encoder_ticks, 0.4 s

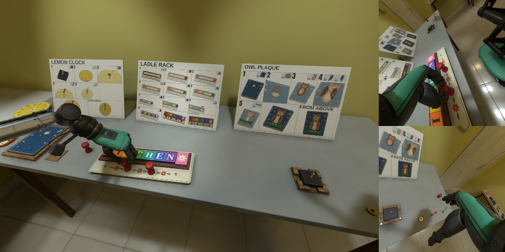R joints 115 90 -85 126 -114 101 -106, 421 -411 270, -1 0 -100, 69 -72 -1, 96, tips 15 -12 123, 21 106 124, 4 106 125, -13 107 122, -28 104 102. L joints 76 83 -81 103 118 -59 -70, 438 319 61, 4 2 -100, -21 98 1, 18, tips 16 -29 124, 23 -64 125, 6 -61 125, -10 -43 56, -22 -42 51. Torso joints 233. Base. Head 11 32. Camera 149 18 494, 76 17 -63, 20 -98 -3
3358,3076,1076,3480,751,3192,844,96,15,-12,123,21,106,124,4,106,125,-13,107,122,-28,104,102,2912,2987,1124,3221,3388,1375,1248,18,16,-29,124,23,-64,125,6,-61,125,-10,-43,56,-22,-42,51,233,0,0,2048,2178,2407

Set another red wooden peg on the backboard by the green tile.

3358,3078,1076,3482,751,3192,845,96,15,-12,123,21,106,124,4,106,125,-13,107,122,-28,104,102,2953,2846,1116,3071,3405,1097,918,5,16,-31,124,23,-62,125,6,-60,125,-10,-43,56,-22,-42,51,233,0,0,2048,2179,2406
